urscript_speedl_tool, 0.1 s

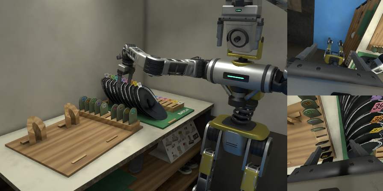R -112 397 1424, -19 97 13, 56 0 83, 90. L 311 97 844, 0 100 0, -78 0 63, 110. Base. Camera 628, 0 31 95, 100 -1 0

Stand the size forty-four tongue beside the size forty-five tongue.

speedl(in_tool([-0.119, -0.175, 0.085, -0.01, -0.04, -0.09]), a=5) # right
rq_move(46) # right
speedl(in_tool([0.000, 0.000, 0.000, 0.00, 0.00, 0.00]), a=5) # left
rq_move(0) # left
set_base([0.000, 0.000, 0.00])
